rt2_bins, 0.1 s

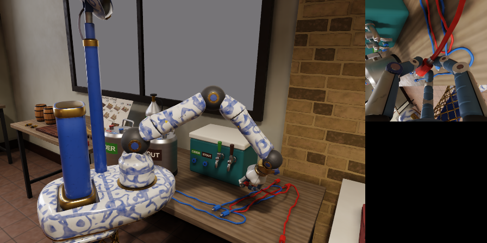R 549 -95 170, 12 64 -76, -63 -54 -56, 21, tips 0 -15 149, 16 12 148, -14 16 147. Base. Camera -176 -921 752, 41 87 -26, 90 -43 1

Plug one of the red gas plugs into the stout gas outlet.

0 128 128 128 128 128 128 244 128 128 128 128 128 128 128 128 128 127 134 128
